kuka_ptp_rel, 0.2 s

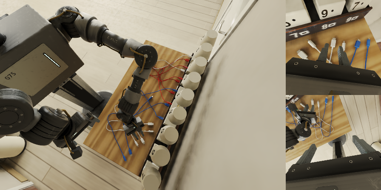R joints 125 6 -101 102 -75 32 -173, 456 -31 1210, 0 0 -100, 0 -100 0, 110. L joints 82 21 -114 98 -39 -43 -43, 605 96 909, 59 -18 -79, -29 -96 0, 29. Torso joints 824. Camera 668 110 1728, -26 23 -94, 74 67 -4

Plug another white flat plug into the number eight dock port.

L: PTP_REL {A1 -1.65, A2 -1.29, A3 -0.63, A4 -4.52, A5 3.23, A6 1.59, A7 -3.20}
